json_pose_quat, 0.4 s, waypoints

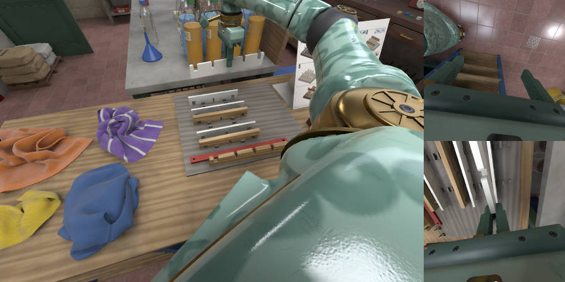R 487 -536 1001, -4 1 -100, 88 -48 -4, 8. L 205 578 1012, 1 0 -100, 58 82 1, 110. Base. Head -48 54. Camera 137 -54 1310, 39 -44 -81, -74 -67 0
{"right": {"position": [0.487, -0.536, 1.001], "rotation": [0.015, -0.860, -0.510, 0.015], "gripper": 0.008}, "left": {"position": [0.205, 0.578, 1.012], "rotation": [0.005, 0.302, 0.953, 0.001], "gripper": 0.110}, "base": [0.000, 0.000, 0.000], "head": [-0.837, 0.943]}

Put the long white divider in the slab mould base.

{"right": {"position": [0.335, -0.550, 1.007], "rotation": [0.049, -0.797, -0.601, 0.040], "gripper": 0.000}}
